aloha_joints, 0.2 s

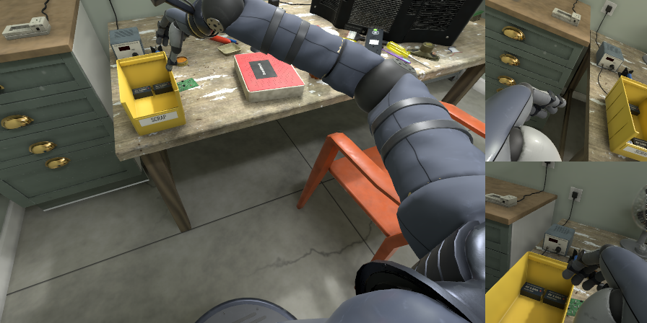R joints 83 32 -69 87 -127 53 -116, 704 -56 220, 27 47 -84, 95 -1 31, 68, tips 15 5 124, 21 88 125, 5 88 125, -12 89 122, -28 89 109. L joints 30 40 11 119 61 -87 69, 543 283 227, 30 -77 -56, -91 -42 8, 96, tips 15 12 123, 21 -106 124, 4 -106 125, -13 -107 122, -28 -104 102. Torso joints 532. Camera 121 -27 488, 58 -23 -78, -36 -93 0
[0.532, 0.702, 0.183, 2.070, 1.069, -1.523, 1.203, 1.00, 0.015, 0.012, 0.123, 0.021, -0.106, 0.124, 0.004, -0.106, 0.125, -0.013, -0.107, 0.122, -0.028, -0.104, 0.102, 1.450, 0.561, -1.198, 1.521, -2.222, 0.932, -2.017, 0.71, 0.015, 0.005, 0.124, 0.021, 0.088, 0.125, 0.005, 0.088, 0.125, -0.012, 0.089, 0.122, -0.028, 0.089, 0.109, 0.532]

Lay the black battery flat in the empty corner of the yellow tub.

[0.530, 0.703, 0.186, 2.068, 1.070, -1.522, 1.200, 1.00, 0.015, 0.012, 0.123, 0.021, -0.106, 0.124, 0.004, -0.106, 0.125, -0.013, -0.107, 0.122, -0.028, -0.104, 0.102, 1.419, 0.604, -1.176, 1.563, -2.216, 0.878, -2.010, 0.70, 0.015, 0.005, 0.124, 0.021, 0.088, 0.125, 0.005, 0.088, 0.126, -0.012, 0.089, 0.122, -0.028, 0.091, 0.109, 0.532]
